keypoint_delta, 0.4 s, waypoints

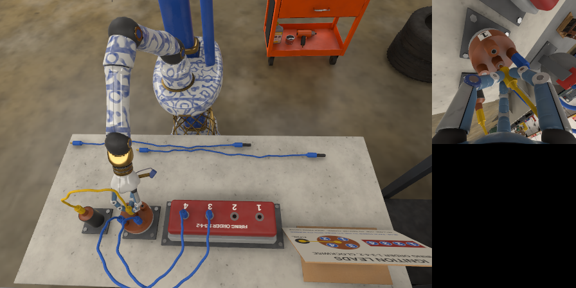R -326 852 276, -5 87 -50, -9 -50 -86, 13, tips 0 -7 144, 16 9 146, -15 8 145. Base. Camera 1014, -3 85 52, 100 3 0

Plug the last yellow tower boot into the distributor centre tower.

R500508500499494489501507511t500502499i478494488m522497489
